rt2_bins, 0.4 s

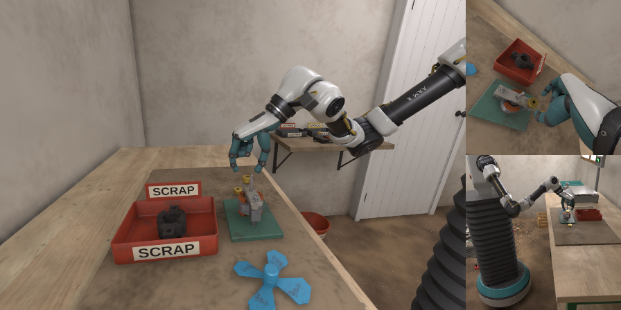R 479 -445 122, 4 -4 -100, 87 -49 6, 23, tips 14 20 124, 15 73 125, 7 44 69, -10 41 61, -22 40 55. Base. Camera 759 -69 307, -51 -80 -31, -85 53 2

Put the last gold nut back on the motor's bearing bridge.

0 111 94 107 94 92 144 194 128 128 128 128 128 128 128 127 131 128 128 129 127 129 129 128 128 128
